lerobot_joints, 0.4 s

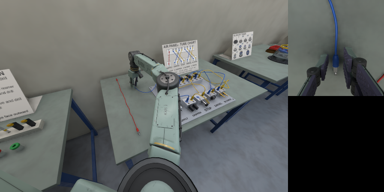R joints 2 100 -99 53 107 -86 -13, 836 300 851, -2 8 -100, -89 46 5, 26. Torso joints 620. Base. Camera 234 25 1354, 69 21 -69, 30 -95 0
{"j1.pos": 1.5, "j2.pos": 99.7, "j3.pos": -98.8, "j4.pos": 52.5, "j5.pos": 106.8, "j6.pos": -86.0, "j7.pos": -12.6, "grip.pos": 22, "t1.pos": 620.4, "forward.pos": 0.0, "left.pos": 0.0, "turn_left.pos": 0.0}

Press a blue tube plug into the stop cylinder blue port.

{"j1.pos": 1.8, "j2.pos": 98.5, "j3.pos": -98.9, "j4.pos": 53.1, "j5.pos": 105.8, "j6.pos": -85.0, "j7.pos": -12.3, "grip.pos": 22, "t1.pos": 620.4, "forward.pos": 0.0, "left.pos": 0.0, "turn_left.pos": 0.0}
